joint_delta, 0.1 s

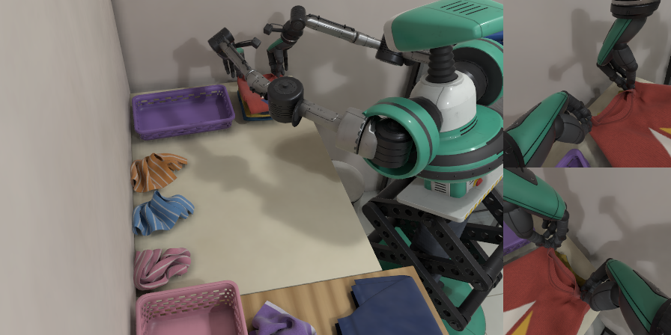R joints 93 10 -57 64 49 -92 60, 674 -7 836, -26 21 -94, 93 -21 -30, 0, tips 14 41 124, 18 53 126, 4 52 125, -13 47 122, -28 49 109. L joints 107 16 -81 33 111 -68 -37, 742 100 847, -10 -10 -99, -62 78 -1, 0, tips 14 -47 121, 21 -56 125, 4 -56 125, -12 -50 122, -28 -53 109. Torso joints 116. Base. Camera -289 1068 1772, 51 -51 -69, -70 -71 0

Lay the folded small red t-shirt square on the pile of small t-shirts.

R500499500499499505497500t503522491i501485494m501493496l500500500 L497507502511500508501501t504488494i499512495m500506497r500499500l500499500 B500500500
